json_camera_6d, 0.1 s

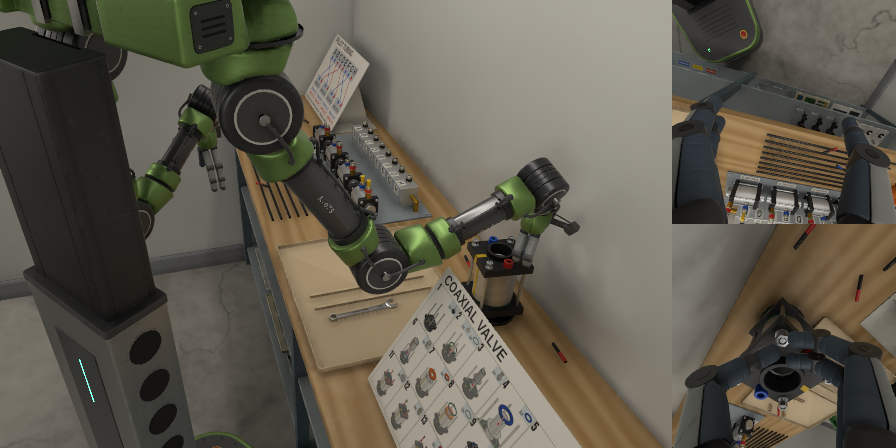R 412 76 1239, -5 82 56, -52 46 -72, 5, tips 0 -12 129, 12 12 132, -12 8 129. L -344 -138 1548, -1 83 55, -46 -49 74, 126, tips 0 75 145, 12 -74 147, -12 -74 147. Base. Camera 1780, 1 -83 -55
{"right": {"position": [0.412, 0.076, 1.239], "rotation": [0.853, 0.328, -0.405, -0.519, 0.461, -0.719], "gripper": 0.005, "thumb": [0.000, -0.012, 0.129], "index": [0.012, 0.012, 0.132], "middle": [-0.012, 0.008, 0.129]}, "left": {"position": [-0.344, -0.138, 1.548], "rotation": [-0.888, 0.249, -0.386, -0.459, -0.492, 0.739], "gripper": 0.126, "thumb": [0.000, 0.075, 0.145], "index": [0.012, -0.074, 0.147], "middle": [-0.012, -0.074, 0.147]}, "base": [0.000, 0.000, 0.000]}

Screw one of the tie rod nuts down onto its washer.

{"right": {"position": [0.417, 0.074, 1.221], "rotation": [0.853, 0.327, -0.406, -0.520, 0.462, -0.719], "gripper": 0.017, "thumb": [0.000, -0.018, 0.129], "index": [0.012, 0.017, 0.131], "middle": [-0.012, 0.016, 0.130]}, "left": {"position": [-0.344, -0.138, 1.547], "rotation": [-0.888, 0.249, -0.385, -0.459, -0.492, 0.739], "gripper": 0.126, "thumb": [0.000, 0.075, 0.145], "index": [0.012, -0.074, 0.147], "middle": [-0.012, -0.074, 0.147]}, "base": [0.000, 0.000, 0.000]}
